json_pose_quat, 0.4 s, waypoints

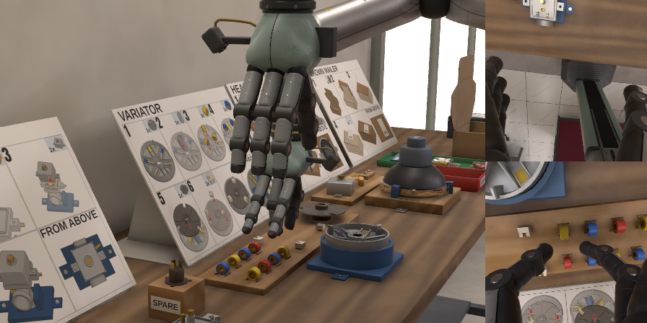R 578 -155 935, 1 6 -100, 4 100 6, 29, tips 0 -24 145, 23 98 133, 0 23 147, -23 98 133. L 414 254 1152, 0 0 -100, 0 -100 0, 126, tips 0 76 145, 23 -74 147, 0 -74 147, -23 -74 147. Base. Camera 110 1018 1309, 41 -89 -21, -91 -42 0
{"right": {"position": [0.578, -0.155, 0.935], "rotation": [0.002, 0.020, 0.999, 0.031], "gripper": 0.029, "thumb": [0.000, -0.024, 0.145], "index": [0.023, 0.098, 0.133], "middle": [0.000, 0.023, 0.147], "ring": [-0.023, 0.098, 0.133]}, "left": {"position": [0.414, 0.254, 1.152], "rotation": [0.000, 1.000, 0.000, -0.001], "gripper": 0.126, "thumb": [0.000, 0.076, 0.145], "index": [0.023, -0.074, 0.147], "middle": [0.000, -0.074, 0.147], "ring": [-0.023, -0.074, 0.147]}, "base": [0.000, 0.000, 0.000]}

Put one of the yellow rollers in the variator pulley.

{"right": {"position": [0.576, -0.155, 0.913], "rotation": [0.001, 0.013, 0.999, 0.031], "gripper": 0.019, "thumb": [0.000, -0.020, 0.145], "index": [0.023, 0.103, 0.129], "middle": [0.000, 0.017, 0.146], "ring": [-0.023, 0.103, 0.129]}, "left": {"position": [0.414, 0.255, 1.152]}}
